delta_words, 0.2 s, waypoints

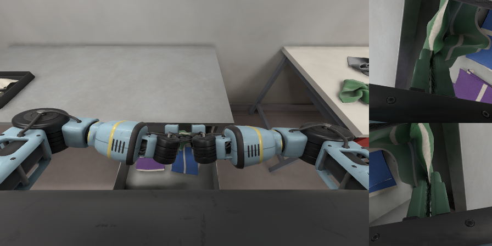R 44 510 294, -7 75 66, -1 -66 75, 4. L -39 508 295, 7 74 67, 0 67 -74, 5. Base. Head 0 55. Camera 1308, 0 82 57, 100 0 0

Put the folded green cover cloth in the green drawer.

R right 0 open 1 L right 0 open 2 B500500500 E500500
